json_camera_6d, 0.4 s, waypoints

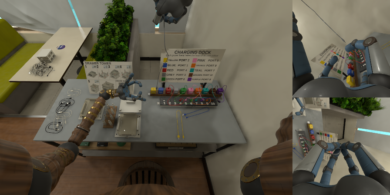R 74 -349 489, -9 -18 98, 66 -75 -7, 11, tips 0 -18 179, 13 0 179, 1 12 179, -16 -1 179. L -31 -59 798, 97 -14 -20, 1 84 -54, 40, tips 0 30 163, 146 0 157, 0 -29 163, -146 0 157. Base. Head 0 54. Camera 886, 0 -58 -81
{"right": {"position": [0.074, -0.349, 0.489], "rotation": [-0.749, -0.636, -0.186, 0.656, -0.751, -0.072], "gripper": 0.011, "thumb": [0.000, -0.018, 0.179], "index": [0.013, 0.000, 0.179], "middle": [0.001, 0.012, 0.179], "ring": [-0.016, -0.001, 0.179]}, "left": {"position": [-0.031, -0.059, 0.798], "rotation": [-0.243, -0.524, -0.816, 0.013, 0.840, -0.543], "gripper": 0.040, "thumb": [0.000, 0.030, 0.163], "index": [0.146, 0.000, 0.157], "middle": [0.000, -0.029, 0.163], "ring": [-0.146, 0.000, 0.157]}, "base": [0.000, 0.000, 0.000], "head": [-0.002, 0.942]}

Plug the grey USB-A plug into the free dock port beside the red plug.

{"right": {"position": [0.075, -0.349, 0.490], "rotation": [-0.749, -0.636, -0.185, 0.656, -0.751, -0.072], "gripper": 0.000, "thumb": [0.000, -0.014, 0.176], "index": [0.005, -0.003, 0.175], "middle": [-0.001, 0.007, 0.177], "ring": [-0.008, -0.002, 0.175]}, "left": {"position": [0.012, -0.048, 0.807], "rotation": [-0.236, -0.570, -0.787, 0.003, 0.810, -0.587], "gripper": 0.040, "thumb": [0.000, 0.030, 0.162], "index": [0.147, 0.000, 0.157], "middle": [0.000, -0.030, 0.163], "ring": [-0.145, 0.000, 0.158]}, "base": [0.000, 0.000, 0.000], "head": [-0.001, 0.943]}
